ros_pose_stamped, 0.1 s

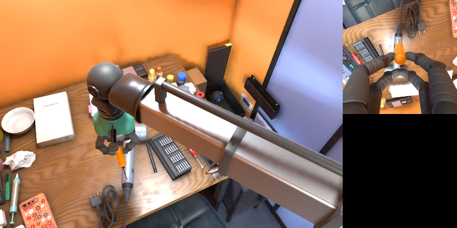R 713 418 563, 2 2 -100, 30 95 3, 15, tips 18 -15 145, 18 17 146, -18 5 145, -18 -5 145. Camera 294 474 1236, 54 -27 -80, -43 -90 1
pose: {position: {x: 0.7129, y: 0.4179, z: 0.5629}, orientation: {x: 0.150, y: 0.989, z: 0.012, w: 0.008}}
gripper: {position: 0.0153}
thumb: {thumb_x: 0.0183, thumb_y: -0.0148, thumb_z: 0.1455}
index: {index_x: 0.0184, index_y: 0.0166, index_z: 0.1459}
middle: {middle_x: -0.0184, middle_y: 0.0045, middle_z: 0.1452}
ring: {ring_x: -0.0184, ring_y: -0.0049, ring_z: 0.1453}

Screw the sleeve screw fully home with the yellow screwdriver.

pose: {position: {x: 0.7126, y: 0.4262, z: 0.5629}, orientation: {x: -0.089, y: 0.996, z: 0.013, w: 0.004}}
gripper: {position: 0.0006}
thumb: {thumb_x: 0.0182, thumb_y: 0.0098, thumb_z: 0.1339}
index: {index_x: 0.0194, index_y: -0.0202, index_z: 0.1256}
middle: {middle_x: -0.0184, middle_y: -0.0288, middle_z: 0.1217}
ring: {ring_x: -0.0184, ring_y: 0.0279, ring_z: 0.1225}
